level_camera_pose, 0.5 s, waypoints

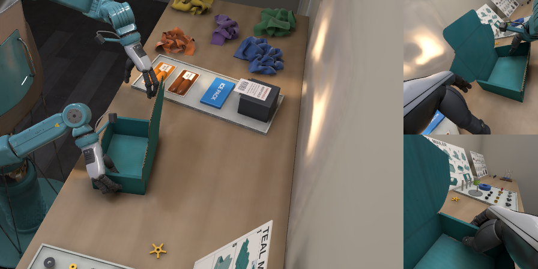R -171 986 743, 54 84 1, -6 5 -100, 4, tips 16 39 123, 22 58 125, 5 58 124. L -140 887 1053, -8 99 -11, -79 0 62, 90, tips 15 6 124, 21 -99 125, 4 -99 126. Base. Camera 1883, 5 72 69, 100 -7 0
R457747436554584501494505400004t500500500i500500500m500500500 L465722513492599489421500562090t500500500i500500500m500500500 B500500500

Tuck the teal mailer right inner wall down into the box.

R457747436554584501494505400001t504519492i498486494m500493497 L465722513491599489421500562090i500501500 B568528506
